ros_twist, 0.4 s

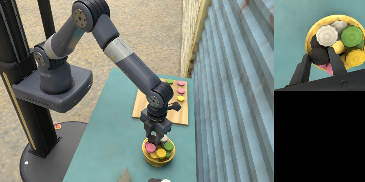R 590 -126 84, 0 0 -100, 91 -41 0, 36. Base. Camera 699 -669 792, -25 71 -65, 93 37 5

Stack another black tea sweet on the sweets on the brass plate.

twist: {linear: {x: -0.001, y: -0.001, z: -0.001}, angular: {x: 0.00, y: 0.00, z: 0.00}}
gripper: {position: 0.051}
cmd_vel: {linear: {x: 0.000, y: 0.000}, angular: {z: 0.000}}
